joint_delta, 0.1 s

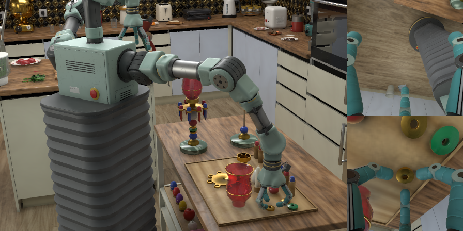R joints 41 102 -113 79 -52 31 -108, 71 -712 23, 0 0 -100, -70 -72 0, 40, tips 0 -29 132, 24 14 133, -24 14 133. L joints 117 33 -86 103 -109 127 -61, 432 135 448, 0 0 -100, 0 -100 0, 142, tips 0 82 147, 71 -41 147, -71 -41 147. Torso joints 494. Base. Camera -1266 -1237 883, 77 53 -34, 55 -83 -4

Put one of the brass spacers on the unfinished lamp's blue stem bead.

R507488483491518490492496t500501500i498499499m501499499 B500500500
